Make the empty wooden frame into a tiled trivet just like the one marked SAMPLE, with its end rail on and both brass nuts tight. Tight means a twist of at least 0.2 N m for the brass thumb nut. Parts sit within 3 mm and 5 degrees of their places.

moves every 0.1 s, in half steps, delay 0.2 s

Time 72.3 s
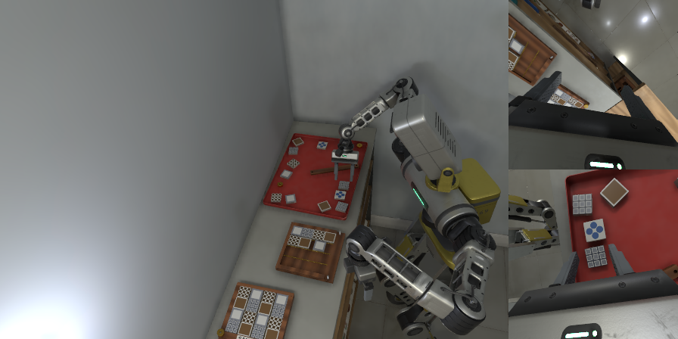C545 R541854571486586452404499527055e610774613 L532796415500600500520500402110e585763371

R498526500
R500548500
R500554500
R500542500
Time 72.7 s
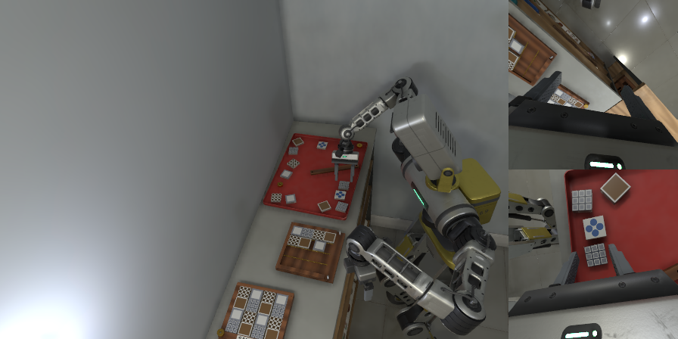C545 R541858571487587452403500526055e609774614 L532796415500600500520500402110e585762371

R500524500
hold
hold
R500500502500500500482
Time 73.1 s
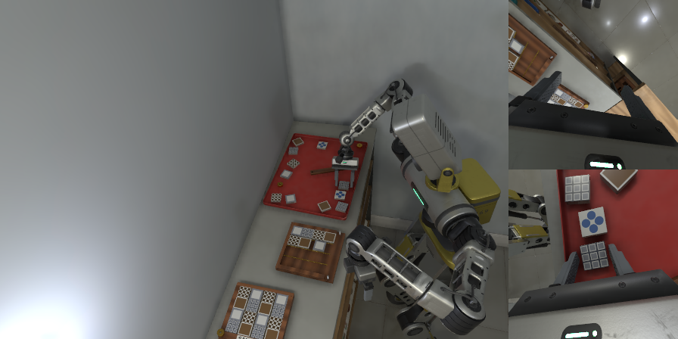C545 R541865571487586451403500526055e604776615 L532796415500600500520500402110e585762371

hold
hold
hold
hold
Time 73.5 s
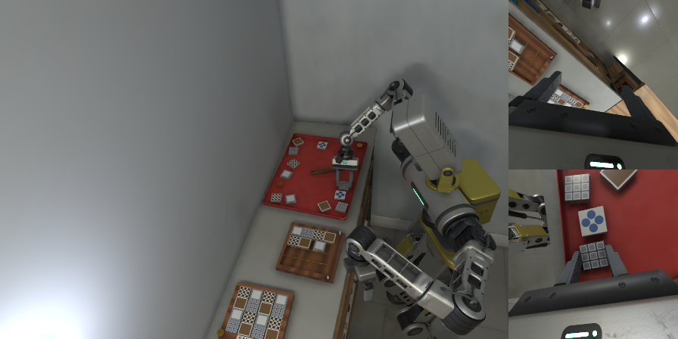C545 R541865571487586451403500526044e604776615 L532796415500600500520500402110e585762371

R500500500500500500491
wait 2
R500472500
R497444497
R489434478e520494496
R477442458500502500500
R462464437
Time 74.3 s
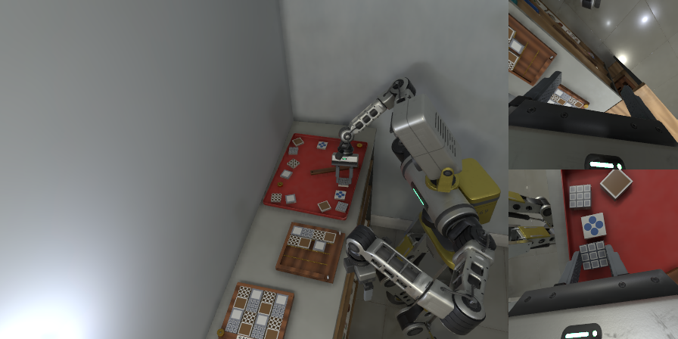C545 R540858571487587452403500526044e607775614 L532796415500600500520500402110e585762371

R454484420500502500500
R448494409
R447494405498504500500
R452496402
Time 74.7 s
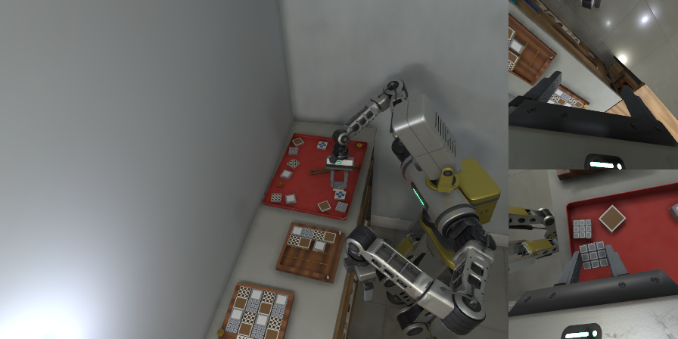C545 R532851556487587452404500527044e601777615 L532796415500600500520500402110e585763371

R458496401
R466498399500504502500
R471502396
R481504394500504500500e404550462
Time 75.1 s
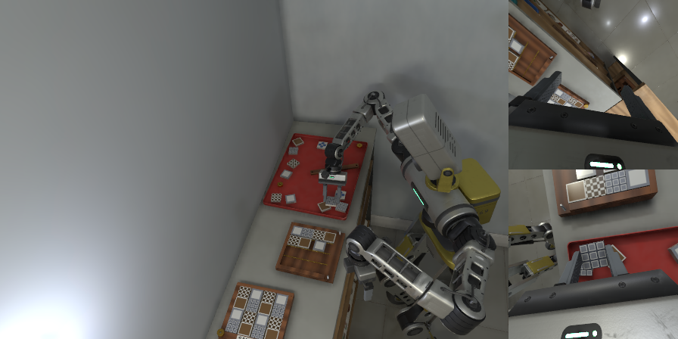C545 R522850535486587452404500528044e580787614 L532796415500600500520500402110e585763371

R487506394500504500500e405546451
R494508395498504500500e412544441
R499510394498504500500e416544432
R504510395e420540423
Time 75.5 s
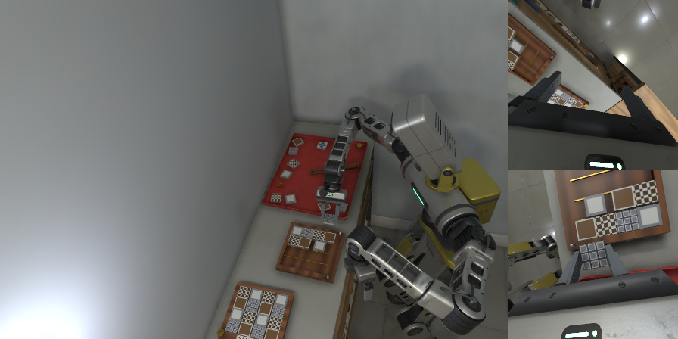C545 R519852513484587453405500531044e560798606 L532796415500600500520500402110e585762371

R503510401500502500500e428534422
R501508422
R503504446500502500500
R503502475
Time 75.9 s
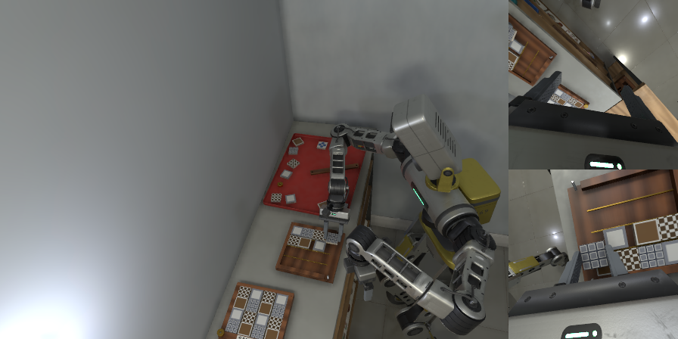C545 R519854491484587453405500533044e542806590 L532796415500600500520500402110e585762371

hold
R500500500
hold
R500502500498500500500
R498518500491500504500
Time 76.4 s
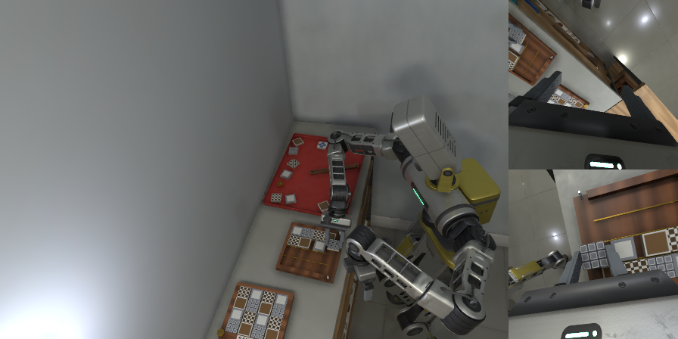C545 R519854486483587453406500534044e538809584 L532796415500600500520500402110e585763371

R498534498485500505500
R500534500
R500522502496500501500
R489510506
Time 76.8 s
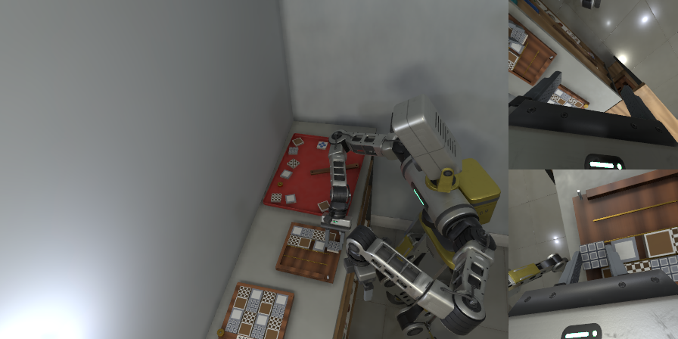C545 R519858486481583448406500534044e541811586 L532796415500600500520500402110e585763371

R482504510
R483502508508500498500
R489504504515500495510
R495504503511500496505
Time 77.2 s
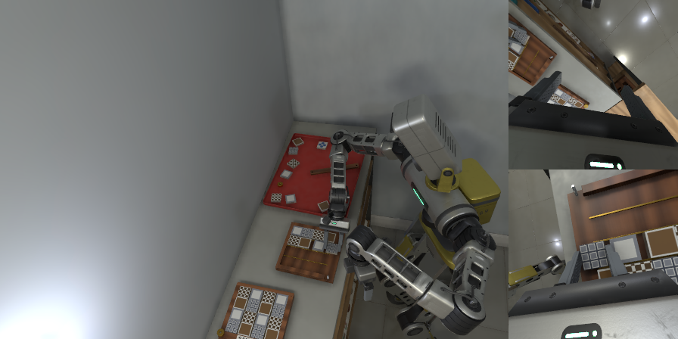C545 R517861487481582446406500534044e542812587 L532796415500600500520500402110e585763371

hold
hold
hold
hold
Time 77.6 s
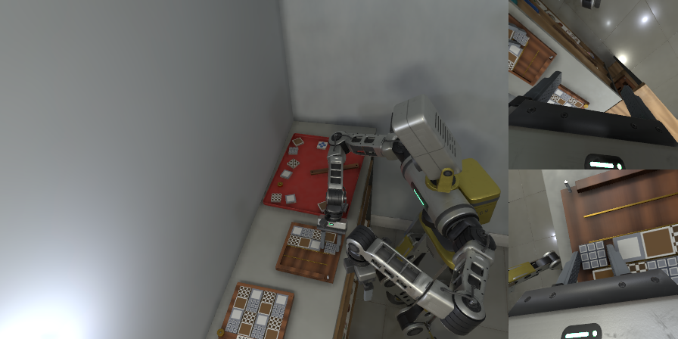C545 R516862488483586452406500533049e540811585 L532796415500600500520500402110e585763371

R502498498504500507500
R502496498507500515500
R502492498509500521500
R502492500507500523500
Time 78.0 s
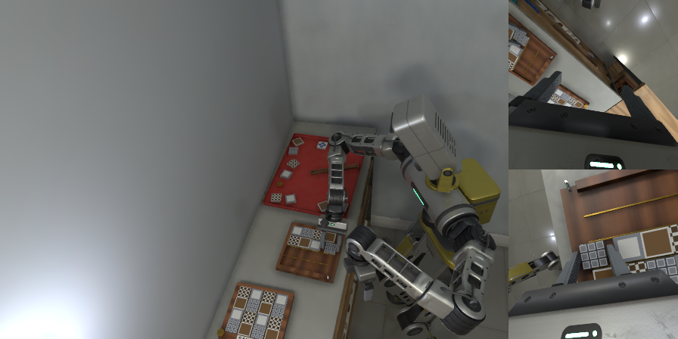C545 R516862488480586454406496533049e540811585 L532796415500600500520500402110e585763371

R502492498506500519500
R500494498505500513500
R492496502
R483500508
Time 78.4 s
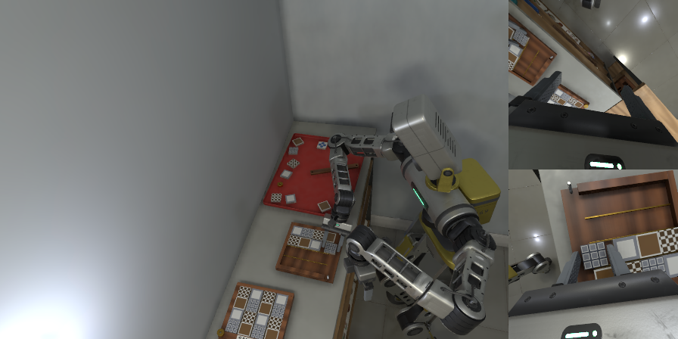C545 R516860488469585458407482533049e539812583 L532796415500600500520500402110e585763371

R479500509
R481500506
R488500503
hold
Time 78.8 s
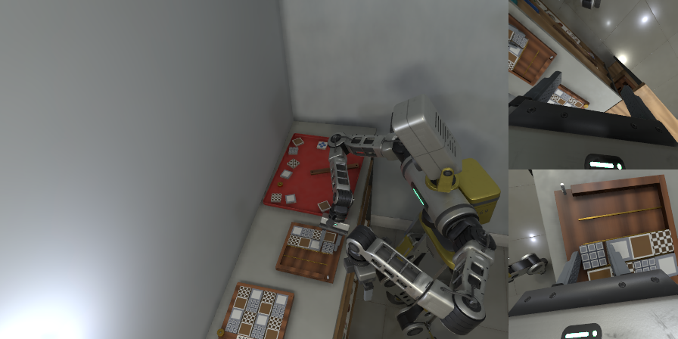C545 R513860489467585459408480533049e539812583 L532796415500600500520500402110e585763371

hold
hold
R502482500496500493500
R503466503494500483500
R499462516494502481500
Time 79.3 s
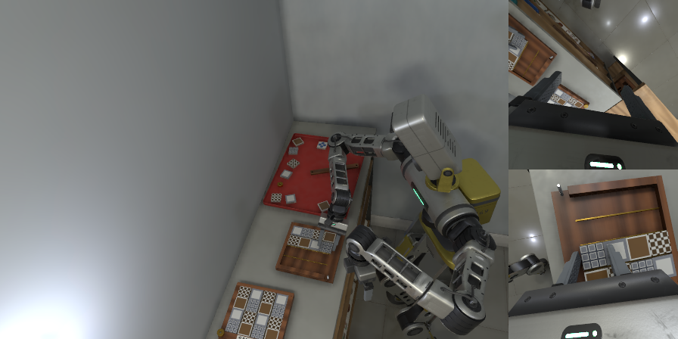C545 R512860489467585458408480533049e539811583 L532796415500600500520500402110e585763371

R493468534494502483500
R483480561496502489500e533468550
R472490586497504497503e548462561
R467496601500506498500e559466565
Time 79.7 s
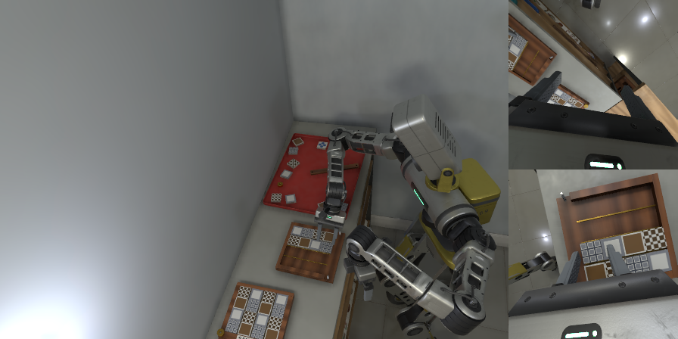C545 R512853492477586455406492534049e540807588 L532796415500600500520500402110e585763371

R468496605500506498503
R466496606500504498500
R466496606500504498500
R467498603500504498500
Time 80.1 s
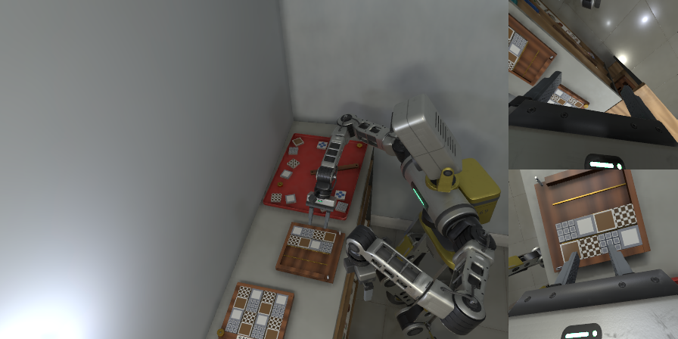C545 R505851512477586455408495538053e552800601 L532796415500600500520500402110e585762371

R467500603500506498500
R466502606
R466502606500504498503
R466504606500506498500
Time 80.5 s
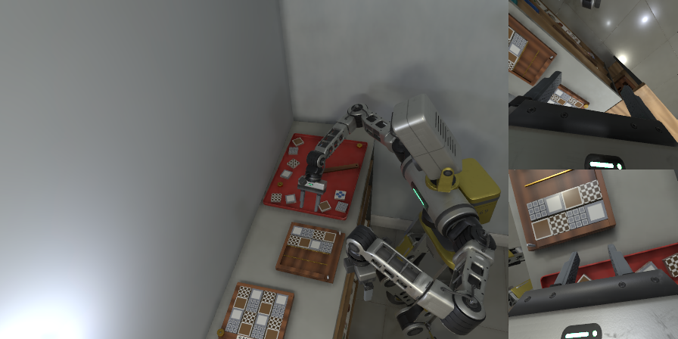C545 R498850535477586455409497541053e563795608 L532796415500600500520500402110e585762371

R467506603
R467508603502504500500
R468508605502506500500
R466508606500506498500
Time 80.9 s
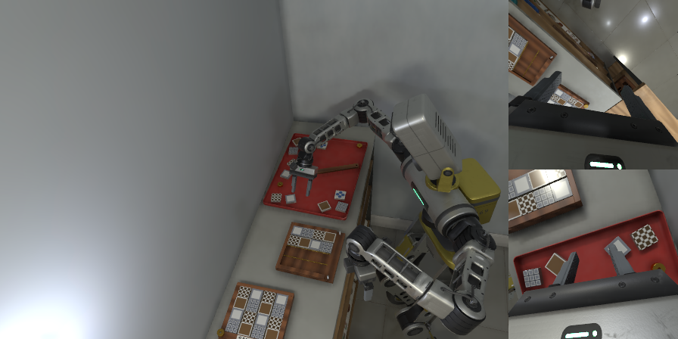C545 R491851557476586455410498544056e569793611 L532796415500600500520500402110e585762371

R467510603500506498504
R467512601500504498500
R468510597500504498500
R476506577500504500500
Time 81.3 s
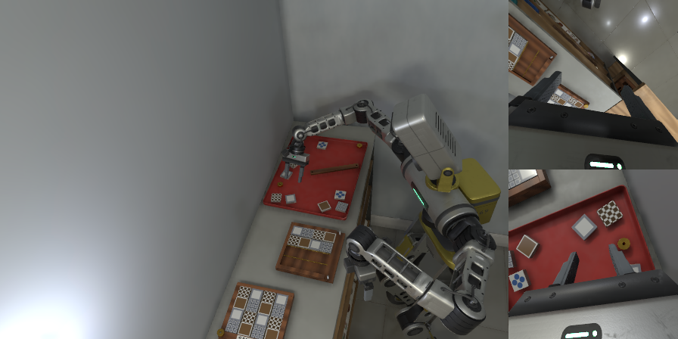C545 R484853580476586456412499548057e568793610 L532796415500600500520500402110e585762371

R483504553502504500500
R491502526
hold
hold
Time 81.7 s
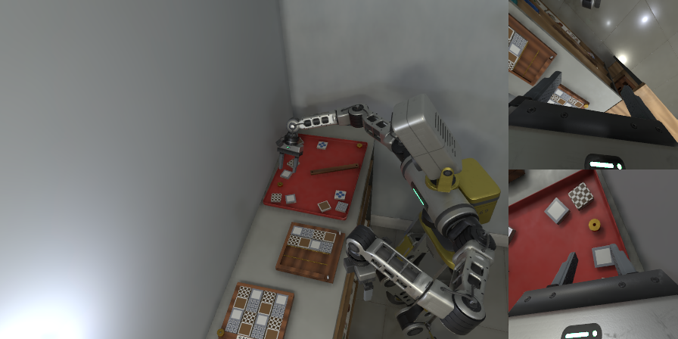C545 R478854596475586456413500550060e562796608 L532796415500600500520500402110e585762371

hold
R493524506500502500494
R488548509500504500500e481512488
R489554506500504500500
R495542503
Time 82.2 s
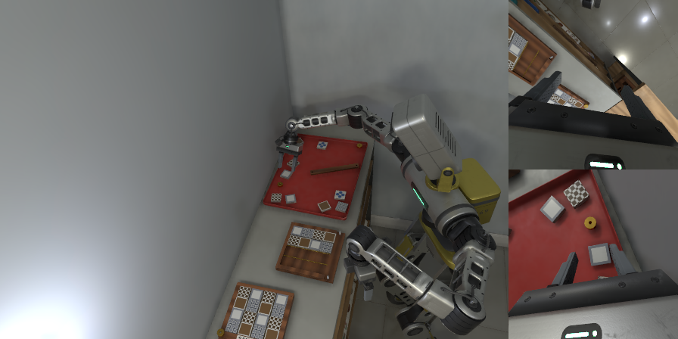C545 R477856597475587457414500550054e561797607 L532796415500600500520500402110e585762371

R500524500
hold
R500500500
R500500500500500500483
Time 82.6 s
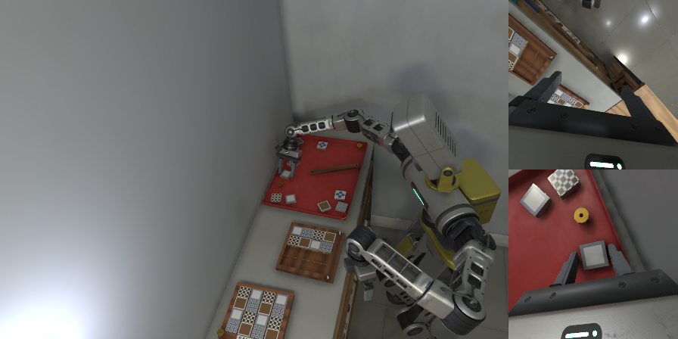C545 R476865598474587457414500552054e558800605 L532796415500600500520500402110e585762371

hold
hold
R500500500
R500500500500500500491
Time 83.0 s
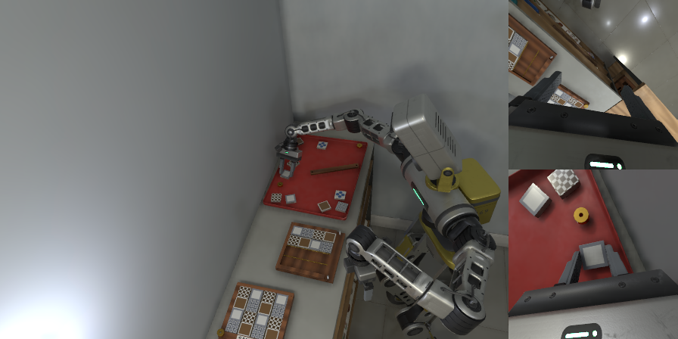C545 R476865598474587457414500552044e558800605 L532796415500600500520500402110e585762371

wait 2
R500474500
R501446496
R502434479
R502442454500498500500
R501462430500496500500
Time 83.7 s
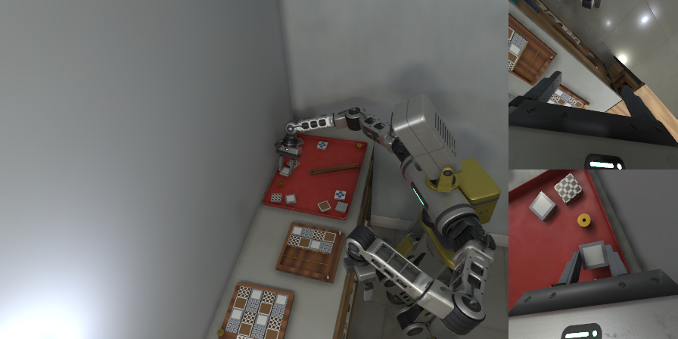C545 R476858598474587457415500552044e559798606 L532796415500600500520500402110e585762371

R501482410500494500500
R502494397498494500500
R504496395498494500500
R504496395500494500500
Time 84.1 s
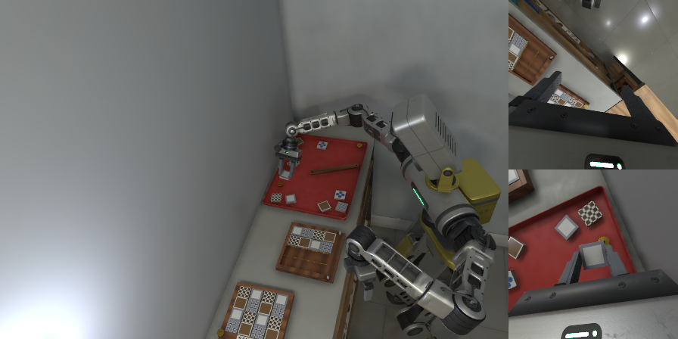C545 R477851582475587457413500549044e562795608 L532796415500600500520500402110e585762371

R503496393500494500500
R503496393498494500500
R503498393498494500500e471504482
R503500393500494500500
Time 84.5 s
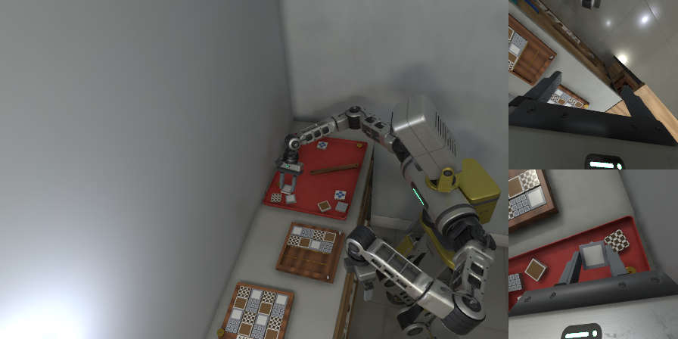C545 R477851559477587456411500546044e559796606 L532796415500600500520500402110e585762371

R504502395500494500500
R504504395500494500500
R502504395500494500500
R503504393
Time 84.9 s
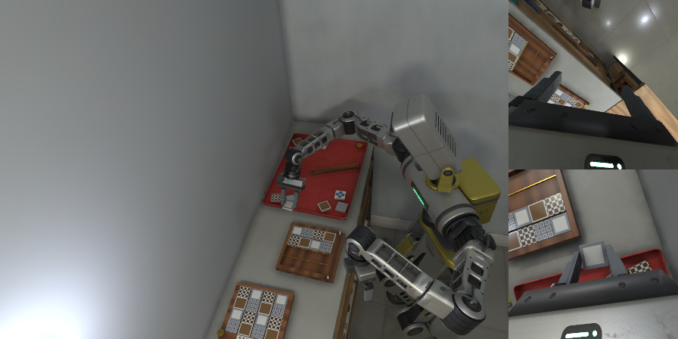C545 R478851536479587455409500542044e552798601 L532796415500600500520500402110e585762371

R504506395500496500500
R504508395498494500500
R504510395498494500500e455510442
R502510397500494500500e456504438
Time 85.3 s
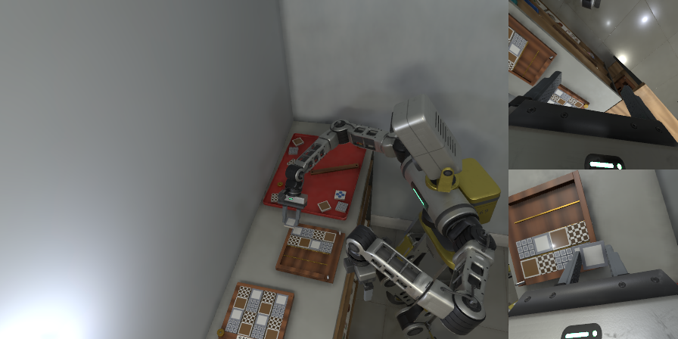C545 R479852514481587454408500538044e542801591 L532796415500600500520500402110e585762371

R502506403500494500500
R502504424
R503504448500498500500
R501502475
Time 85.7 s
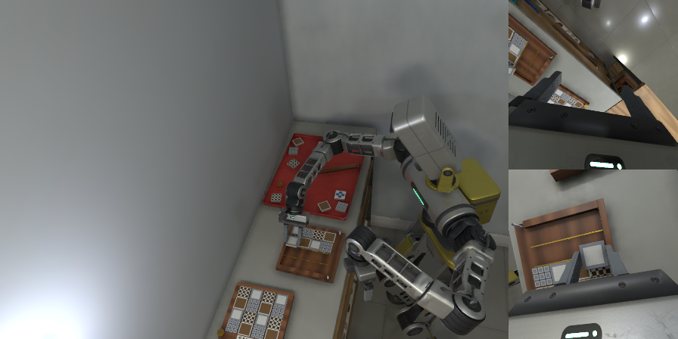C545 R480854492483587453406500534044e532803578 L532796415500600500520500402110e585762371

hold
hold
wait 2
R500518500493500504500
R500536500485500505500
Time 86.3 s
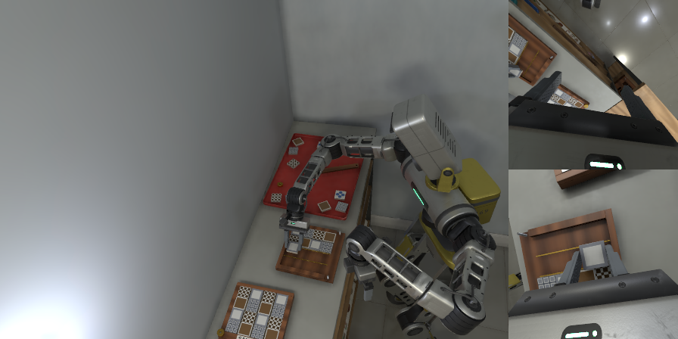C545 R480854488483587453406500534044e530804573 L532796415500600500520500402110e585762371

R500536500487500505500
R498520500
R500510502
R503504503502500500500
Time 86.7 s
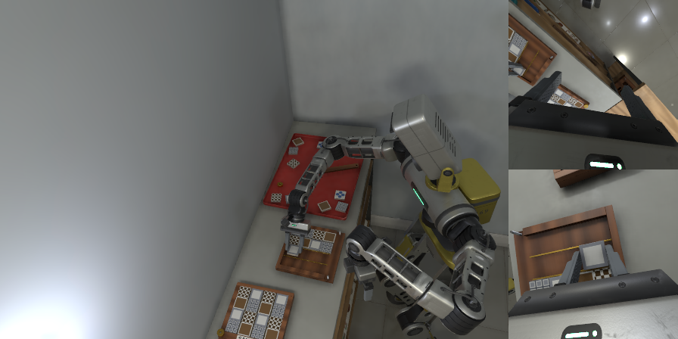C545 R480860488481582447406500534044e532808575 L532796415500600500520500402110e585762371

R500504502509500496500
R500506500515500495510
R500504502511500496505
hold
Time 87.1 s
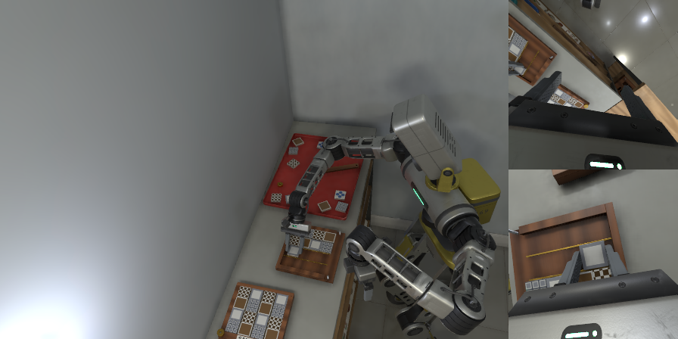C545 R480861488482584448406500534044e532808574 L532796415500600500520500402110e585762371

R500500500
hold
hold
hold
